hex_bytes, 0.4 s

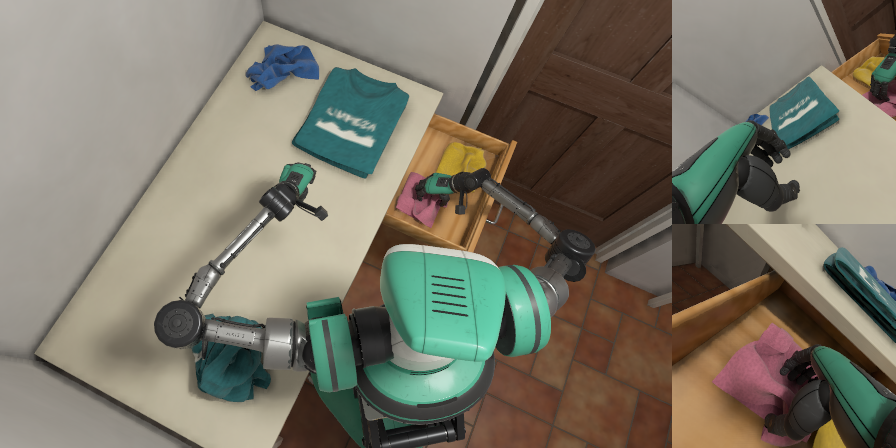R 343 1485 650, 4 100 -3, -93 5 36, 56, tips 15 11 125, 21 83 126, 4 83 125, -12 83 122, -27 85 109. L -61 1198 558, 4 99 16, -33 17 -93, 32, tips 15 -23 124, 21 -70 125, 4 -71 125, -12 -71 121, -28 -73 109. Base. Camera 2187, 2 93 35, 100 -2 0

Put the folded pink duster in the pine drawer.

8037FC70A8018017F2698800800800800800800800800800800800800800800800800800800800800800A9B800800800800800800800800800800800800800800800800800800
